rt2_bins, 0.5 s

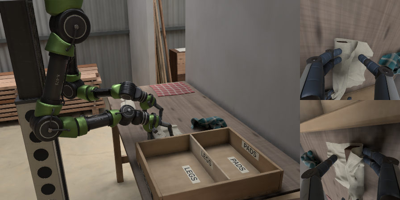R 443 -157 41, 52 0 -85, -85 0 -52, 62, tips 0 -40 145, 12 39 147, -12 39 147. L 455 38 58, 33 2 -94, 94 4 33, 40, tips 0 29 146, 12 -28 147, -12 -28 147. Base. Camera 96 -1283 685, 23 91 -35, 96 -26 -4

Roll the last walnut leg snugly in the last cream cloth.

0 138 127 142 128 149 128 130 128 128 128 128 128 128 128 128 128 139 126 126 127 147 126 175 128 128 128 128 128 128 128 128 128 128 128 128
